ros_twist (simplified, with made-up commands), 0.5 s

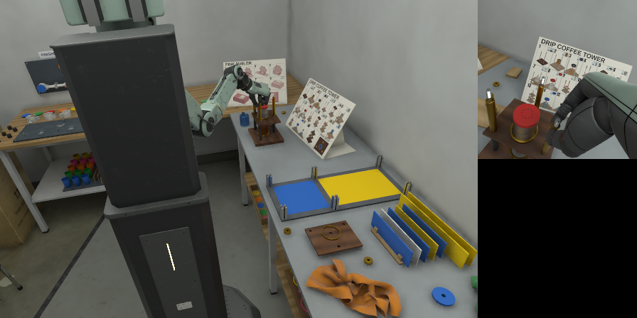R 658 -467 236, 34 -6 -94, 0 -100 7, 1, tips 20 42 148, 22 69 150, 9 54 76, -13 52 67. Base. Camera -811 -120 885, 83 -12 -54, -19 -98 -7

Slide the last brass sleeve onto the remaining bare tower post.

twist: {linear: {x: 0.001, y: 0.001, z: -0.015}, angular: {x: 0.00, y: 0.00, z: 0.00}}
gripper: {position: 0.000}
thumb: {thumb_x: 0.000, thumb_y: 0.000, thumb_z: 0.000}
index: {index_x: 0.000, index_y: 0.000, index_z: 0.000}
middle: {middle_x: 0.000, middle_y: 0.000, middle_z: 0.000}
ring: {ring_x: 0.000, ring_y: 0.000, ring_z: 0.000}
cmd_vel: {linear: {x: 0.000, y: 0.000}, angular: {z: 0.000}}
